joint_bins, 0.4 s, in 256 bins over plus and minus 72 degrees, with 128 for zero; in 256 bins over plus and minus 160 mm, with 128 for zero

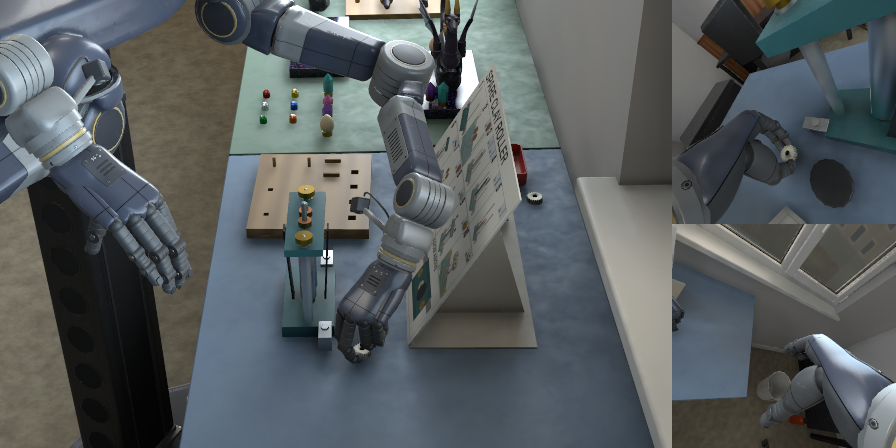R joints 93 93 -40 90 95 -103 1, 362 -471 386, 0 0 -100, 100 0 0, 96, tips 15 -12 123, 21 106 124, 4 106 125, -13 107 122, -28 104 102. L joints 3 73 -91 58 109 -60 -64, 465 -120 23, 0 0 -100, 32 95 0, 20, tips 15 -29 124, 24 -64 126, 6 -64 125, -10 -40 61, -21 -40 55. Torso joints 544. Base. Camera 1014 -1256 1100, -38 73 -56, 90 44 -3

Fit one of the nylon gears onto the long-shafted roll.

128 128 128 128 128 128 128 255 128 128 128 128 128 128 128 128 128 128 128 128 128 128 128 131 142 131 137 135 117 133 14 128 128 128 128 128 128 128 128 128 128 128 126 128 127 126 128 128 128 128
